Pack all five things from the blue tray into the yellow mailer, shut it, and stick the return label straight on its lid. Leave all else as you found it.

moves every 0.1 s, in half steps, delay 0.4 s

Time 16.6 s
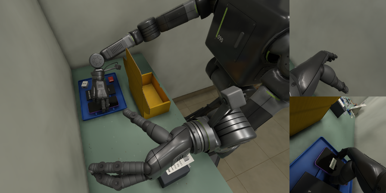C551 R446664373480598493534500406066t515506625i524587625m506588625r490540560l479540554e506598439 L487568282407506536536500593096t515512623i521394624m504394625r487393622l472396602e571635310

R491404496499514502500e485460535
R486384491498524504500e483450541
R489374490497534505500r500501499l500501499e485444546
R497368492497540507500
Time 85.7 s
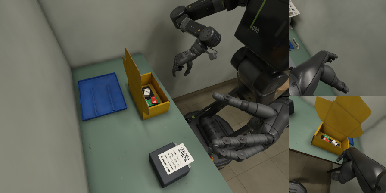C551 R546640403500600500401500489025t515519624i515575626m507543574r490541566l478539559e551602482 L537568292404506528528500596096t515512623i522395624m504394625r487414622l473406607e619635328

Ll501500496
Ri500501500 Lr500499496l501500497
Rt499494501i501508501m499501506
Rt499483501i502518501m498510530 Ll500500498
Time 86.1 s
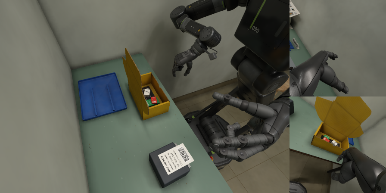C551 R546640403500600500401500489025t515519624i515575626m507543574r490541566l478539559e551602482 L537568292404506528528500596096t515512623i524395624m506394625r490461571l478461564e619635328

Rt500477501i505525500m499538548
Rt501476498i506520498m499553543
Rt501484498i506513498m501548522
Ri504506499m502532504 Ll500499500
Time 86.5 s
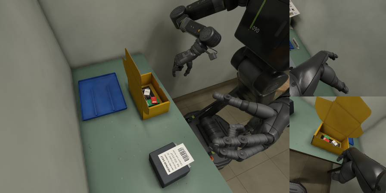C551 R546640403500600500401500489030t515516625i515579626m506543578r490541566l478539559e551602482 L537568292404506528528500596096t515512623i524395624m506394625r490460567l479461560e619635328

hold
hold
R498480495504492497500t499505501i501494501m500493500 L492506512492502498500t500495501i500508501m500505500e518504491
R497458488505484494500t499511501i500488501m500488500 L480516524481504498500t500490501i500514501m500511500e527508491
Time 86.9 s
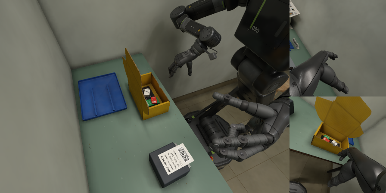C551 R546640403500600500401500489094t516490624i522601626m505595626r490541566l478539559e551602482 L537568292404506528528500596096t515512623i524395624m506394625r490460566l479462560e619635328

R493422477509470491500t500515501i500484501m500489500 L464530543467508495500t500489501i500514501m500512500e536510495
R492396470510458487500t500512500i500487500m500489500 L454538555454512494500t500487500i500511500m500512500
R490374471509448486500t500511500i500488500m500488500e452404484 L450540563446514492500t500488500i500511500m500512500
R491366476508442484500t500512500i500488500m500488500e457388493 L451542561442516492500t500487500i500511500m500512500
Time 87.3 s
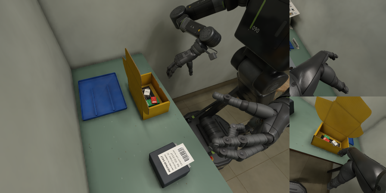C551 R546640403501600500401501488096t515489623i523604624m506604625r490541566l478539559e551602481 L537569293404506529529501596096t515511623i524396625m506395625r490460566l479461560e620635327

R493360486502440486500t500513500i500488500m500488500e471394510 L455538558439520493500t500486500i500511500m500512500
R497364492497438488500t500511500i500489500m500488500 L462534553441520494500t500488500i500511500m500512500
R498372499494438490500t500509500i500495500m500495500 L468530549440522496500t500490500i500505500m500510500
R496382505490438493500t500502500i500497500m500495500 L472528544442524497500t500498500i500504500m501505500
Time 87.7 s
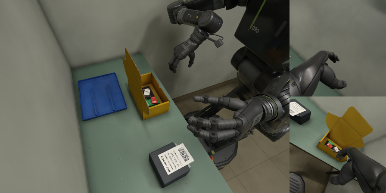C551 R545622398507599507407509464067t515505624i524586625m506588626r490541566l478539559e543590477 L529576302407519532536525590069t515496624i524413626m506410625r490460566l479461560e626637326

R492392512488438497500t500503500 L477524540443524495500t500498500m501503500
R488402516485438499500i500498499m500497499 L480522537443526495500i500503500m500501500
R486416520483438503500t500507499i500496500m500495499r500500498l501501498 L485520537443526495500t500492499i499505499m500505499r500500498l500500499
R483430523481440507500t500501500i501500500m500499500r500499500l501500500 L488520534443528495500t500499500i500501500m500501500r500500499l500501500
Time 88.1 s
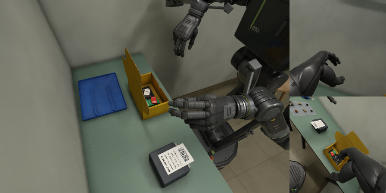C551 R544596396511599511430516430040t515519625i523573625m506574626r490541566l478539559e539573480 L521584313412536532548556568041t515481624i524426626m506425625r490460566l479461560e632635316

R476444526481442511500i500501501 L492518531444528496500t500499500i500499500
R471458528480442515500i500502500r500500501 L493518528444530497500r500500501l500500501
R467476528480442519500m500501500 L495518529444530497500t500501500
R462490528480444524500 L496518527446532497500
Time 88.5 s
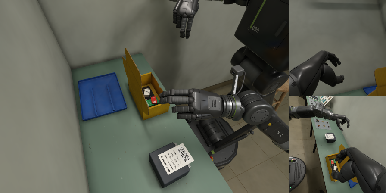C551 R541575399507600505469507405032t515524624i523570625m506570625r490541565l479539558e541568486 L516590321420552529559575528032t515477624i523430625m506429625r490460566l479461559e634623295

R457506530483446527500 L498518528446532497500
R451518532484446530500 L500520524446532497500
R448534531487446532500 L503520526447534499500
R442544530488448534500 L504520524447534499500
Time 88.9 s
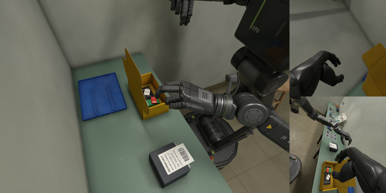C551 R536568403499600494503494400034t515522625i524572625m506571625r490540566l479539559e542570489 L515594326425562523562578492034t515478624i524429626m507429625r490460566l478461560e633611283

R435558529489448537500 L505522522447536499500
R432566527493450539500 L503524521449536500500
R427578527494450539500 L503526521448538502500
R424584526496452540500 L503528521450540503500
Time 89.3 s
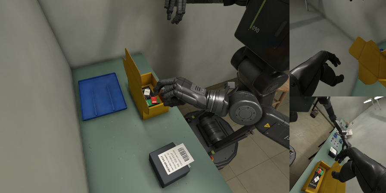C551 R526571408485597480539487409035t515522625i524572625m506572625r490540566l479539559e545577491 L515599331430570514558566452035t515478624i524428626m507429625r490460566l478461560e628592272

R417592525499452539500 L503530521450542503500
R414596523502454538500 L500530518453542502500
R412598522502456537500 L499532517454544503500
R412596522503456535500 L497532512455546505500
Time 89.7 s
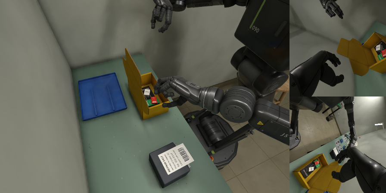C551 R512583413471590467569496428035t515522625i524572625m506572625r490540566l479539559e547583491 L515604334432573505542545421035t515478624i524428626m507429625r490460566l478461560e622577269

R413590520505458531500 L496534509457548506500
R420580519505462527500 L495534506460550505500
R438558515502470519500 L493534501463552507500
R457536511501480512500 L490532498466552506500
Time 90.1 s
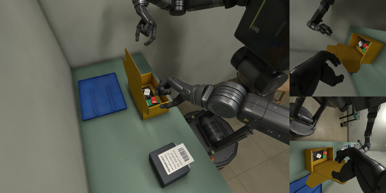C551 R495602417462581456587515452035t515522625i524572625m506572625r490540566l479539559e546588487 L515610337432573500517516403035t515478624i524428626m507429625r490460566l478461560e615574271

R480514506501490507500 L490530493469552505500
L490526493473550505500
L490518493480540504500
L494512495486528502500
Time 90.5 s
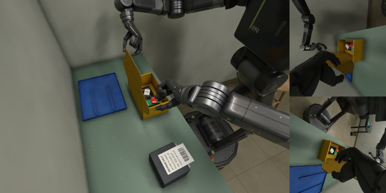C551 R479618420461576448592530476035t515522625i524572625m506572625r490540566l479539559e542587478 L513617339429571504484490402035t515478624i524428626m507429625r490460566l478461560e608576275

L497506496492514503500
Le495494502
hold
L503496499500500500500
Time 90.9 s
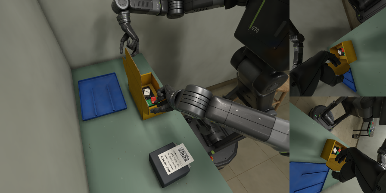C551 R476620421461575446592533480035t515522625i524572625m506572625r490540566l479539559e541586476 L510623338430570515453471417035t515478624i524428626m507429625r490460566l478461560e600577281

hold
hold
hold
hold
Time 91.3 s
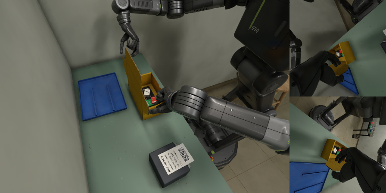C551 R476620421461575446592533480035t515522625i524572625m506572625r490540566l479539559e541587476 L510623337430570517450469420035t515478624i524428626m507429625r490460566l478461560e599577281

R503496499 L503496499
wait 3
R498506495t500504500i500498500m500497500 L496506505t500498500i500503500m500503500
R494516488t500506500i500496500m500495500 L488514507t500495500i500505500m500505500
R491526482i500496500m500495500 L480524510i500505500m500505500
R488528479t500505500i500496500m500495500 L476526509t500496500i500506500m500505500
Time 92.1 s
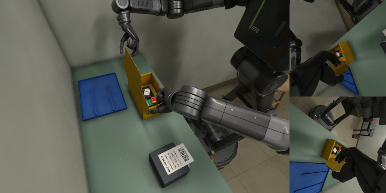C551 R476620421461575446592533480035t515522625i524572625m506572625r490540566l479539559e541586476 L510623337431570517449469420035t515478624i524428626m507429625r490460566l478461560e599577281

R488526479t500505500i500496500m500495500 L477526507t500496500i500506500m500505500
R490520484t500499500i500496500m500495500 L482518505i500506500m500505500
R497510492t500498500i500496500m500495500 L490510502t500496500i500506500m500505500
Ri500496500m500495500 Lt500496500i500506500m500505500
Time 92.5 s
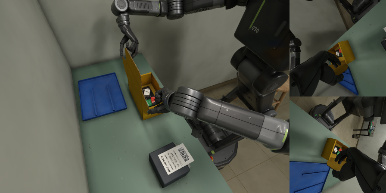C551 R475623419461575446592533480026t515527625i524569625m506567625r490540566l479539559e541587474 L508626338431570517449469420027t515475624i524433626m507433625r490460566l478461560e597578283

Ri500496500m500501500 L502498501t500496500i500506500m500505500
Ri500495500m500502500 Lt500496500i500506500m500500499
Ri500495500m500502500 Lt500501500i500506500m500499499
Ri500495500 Lt500496499i499502499m499504499l501500499
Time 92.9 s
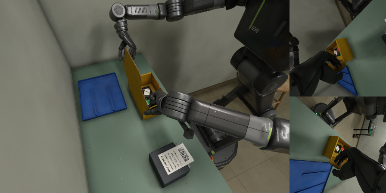C551 R472628416461575446592533480020t515528625i524564625m506562625r490540566l479539559e540587469 L504630339431570517449469420017t515471624i524440626m507438625r490460566l478461560e594580286

Ri500495500 Lt501490497i499504497m499508498r500500497l501500497
Ri500495500 Lt501482494i498506496m499510496
Ri500495500 Lr500500497
Rt500506499i500499499m500498499 Lm500510495r500500497l500500497
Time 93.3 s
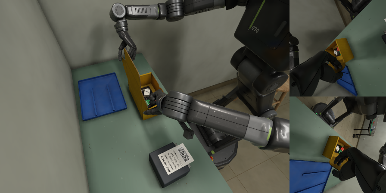C551 R473628416461575446592533480018t515527625i524559625m506562625r490540566l479539559e540587469 L504630339431570517449469420010t515468625i524446626m507439625r490460566l478461560e594580286

Rt501511497i499497498m500495498r500500498l500500498 Lt501488496i499506498
Rt501517495i498496497m500492497r500500497l500500497 L503498499500498500500t501491497i499505498m500509496r500500497
R506496501501504498500t500499501i500501501m500497501r500500501l500500501 L506498501501494498500t500493499i499504499m499507498r500500497l501499498
R511496501502508496500t500499500i500501500m500500501r500500502l500500502 L509498504500490496500t500491497i499505498m499507497l501499498
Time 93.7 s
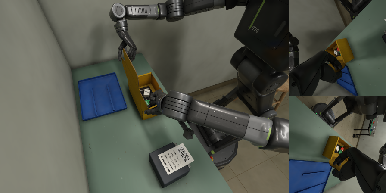C551 R473628416461575446592533480015t515527625i524553626m506562625r490540566l479539559e540587469 L504630339431570517449469420005t516464623i523448624m506442625r490460563l479461557e594580286

R519496502503516493500t500504499i500497499m500498499r500501500l500501500 L514496509501484494500t500489497m499507497r500499497l500499498
R525496503505522489500t501513496i499495498m499496497r500500497l501500497e509510527 L520496514502480490500t501487495i499505498m499508496l500500498
R530496503504526487500l501500497 L522496519506474487500l500499498
R533496500503530484500t501511497i499495499m499494498r500500497l501501497 L525496523507470486500i499505498m499509496r499499499
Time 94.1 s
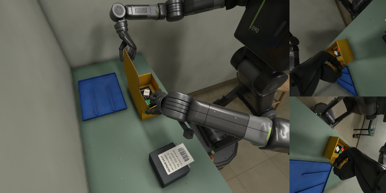C551 R473628416461575446592533479005t515535623i523552624m507558624r490540564l479539557e540587469 L504630340431571517449470419004t516464623i523448624m507443625r491460560l479460555e594580286

R535498497501532483500t502511497i499494498m500493497r500500497l501500498 L523496526509468486500t501489496r499499499l500499499e503486493
R535498492501532483500t501509497i499495498m500495498l500500498 L522496528510468487500
R535498488499534484500t501508498i499497499m500497499r500500497l500500498 L517496530510466489500t500490497i499503499m500506497r500499499
R536498486498536486500t501510497i499497498l500500498 L515496534511464492500t500489497i499504499
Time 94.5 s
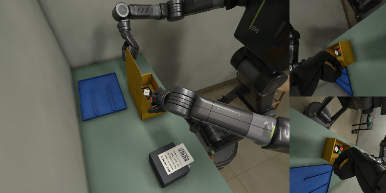C551 R477627417460580455590527466003t515536623i523551624m506558624r490540563l479539556e542590475 L508630342435576509460476412001t515463623i523449624m506444624r491459557l479459552e596579284

R536498484496542489500t501512496i498495498r500501497l500501498 L516498536510460498500t500490497m500504498r500499499
R537500482494546493500t501509497m500500499l500501498 L515500538509454504500t500492498i499504499m499503499
R537502478492550494500t500508498m500499500 L514504540509452509500t500493498m499502499
R534502476492548494500r499501499l500501499 L512504541510452511500t500491497
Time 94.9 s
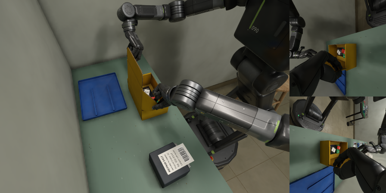C551 R482628416460584464584518449001t515536623i523549624m506554623r490540560l479540554e545593479 L511630346440580501476483404000t516463623i524449624m506446624r490458556l478459551e596577283

R531502473489550495500t500503499i500496499m500500501 L507506541510452511500t500489496i498505497m500503498
R527504471489550495500r499501499 L502506538510452511500t500487495i498506497
R524504469487550496500t500504499r500502499 L497506539511452514500m500503499
R521504470486546498500 L497506534508454520500i499507498m500504499
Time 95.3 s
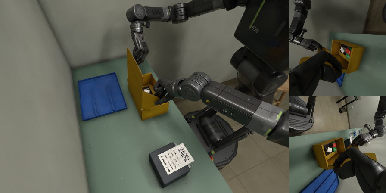C551 R490628413455586475563510423000t515537623i522550625m506554623r490541557l479541552e553600488 L513631354440579487508490401000t515463623i523449625m506447623r490457556l478459551e597577283

R523512484482530514500t500507498 L506514525499470535500t501488496i499508497
R527522499481512531500t500509497i499496498m500499499 L517524515486490553500
R528528511483500541500t501511497i499495498m500498499 L525532508477504562500
R525528512486496544500t501512496e565518549 L526534501473512565500
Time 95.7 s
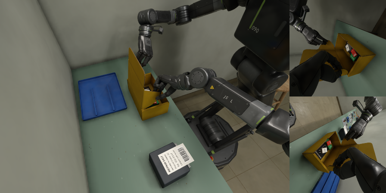C551 R494629408451586483539504408001t515535624i523549625m506554624r490542556l478541551e557604491 L513632360440576475535497406000t515462623i523449624m506448623r490457556l478459551e596586287

R521528512488494543500t502513496i498493497m500497499 L524534496473518560500
R518528513489490541500 L521534492471522557500e577558506
R515526511492488536500t502515495i497491496m500496498 L519532489471522551500e568548506
R513524510493490532500m500497499 L514526489475520543500e556540509
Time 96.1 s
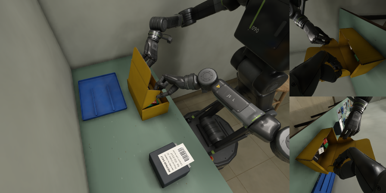C551 R497632407437575480526497404000t515536623i523549625m506553623r490543556l478541551e567609497 L515635363424554465545505411000t515463623i524450625m506449623r490457556l478459551e602603292

R510518507495494524500 L511522492480514533500e540528508
R506512505497496516500 L507514494485510522500e525516508
R503506504498498510500 L504506497491506514500e511508505
L501502498t501486495i498506498
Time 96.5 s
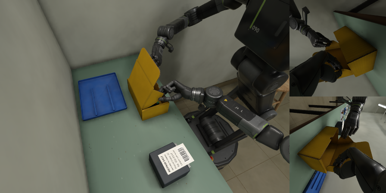C551 R500637409420552470533498406000t515537624i523549625m506552623r490543556l478541551e578611506 L518639363405512472529503404000t515463623i524450624m506449623r490457556l478459551e619617293

hold
Lt500491497i499503499m500501500
R499498502 Li499504498
Re504506495 Lt501491497
